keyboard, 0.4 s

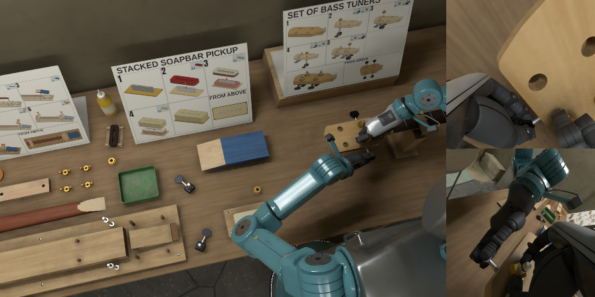R 440 1121 466, -10 99 -3, -93 -10 -34, 8, tips 18 31 106, 18 62 108, 7 45 63. L 449 1141 417, 92 10 38, 8 -100 5, 0, tips 16 -39 124, 24 -54 125, 7 -54 125. Base. Camera 1273, 0 93 36, 100 0 0

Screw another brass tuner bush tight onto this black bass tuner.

R> d1 w1 e14 x8
